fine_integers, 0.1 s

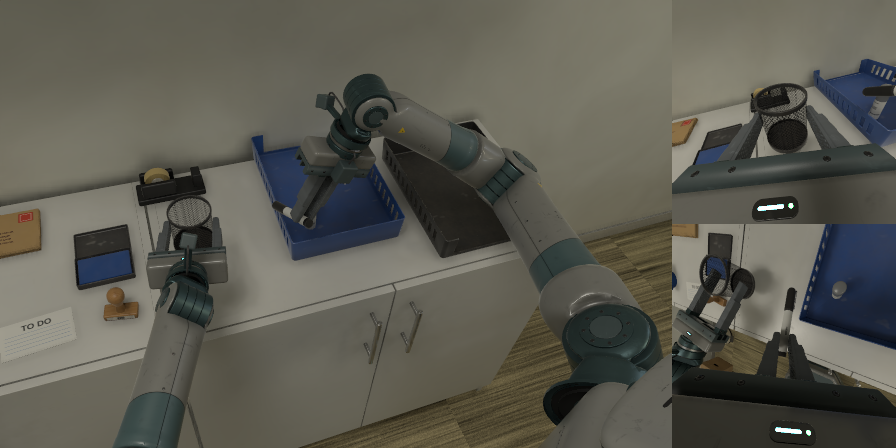R 595 -392 179, 30 25 -92, -59 -71 -38, 16. L 787 -305 122, 54 -77 -34, -82 -57 0, 79. Camera 284 247 959, 24 -62 -75, -90 -43 7
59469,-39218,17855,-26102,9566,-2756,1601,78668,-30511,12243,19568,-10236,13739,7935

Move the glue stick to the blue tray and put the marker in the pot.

60575,-39371,19798,-24576,11885,-1482,1113,78577,-30489,12195,19558,-10234,13748,7339
